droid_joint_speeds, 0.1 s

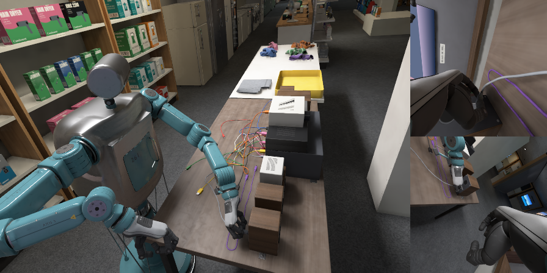R joints 101 92 -89 131 70 -61 12, 428 -376 231, 12 -25 -96, 89 46 -1, 17, tips 17 24 107, 17 69 108, 7 44 74. L joints 64 -1 -72 57 55 -36 -52, 600 -114 40, 58 -4 -81, 5 100 -1, 1, tips 18 -35 106, 19 -57 108, 7 -45 62. Torso joints 302. Base. Camera 741 -670 830, -34 78 -52, 94 33 -12

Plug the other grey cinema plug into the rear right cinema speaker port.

[0.00, -0.01, 0.00, -0.01, 0.00, 0.00, 0.00, 0.82, 0.000, 0.000, 0.000, 0.000, 0.000, 0.000, 0.000, 0.000, 0.000, 0.02, -0.02, 0.00, -0.09, 0.08, 0.02, -0.09, 1.00, 0.000, 0.000, 0.000, 0.000, 0.000, 0.000, 0.000, 0.000, 0.000, 0.000, 0.000, 0.000, 0.00]
